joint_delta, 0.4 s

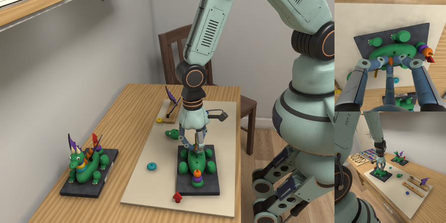R joints -31 31 118 4 25 -33, 340 244 94, -5 9 -100, 52 86 5, 11, tips 0 -13 146, 13 7 146, -12 5 146. Torso joints 281. Base. Camera 243 934 684, 22 -81 -54, -98 -20 -8

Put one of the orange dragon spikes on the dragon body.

R501510498501492498489t499506497i496496498m507495496 B500500500
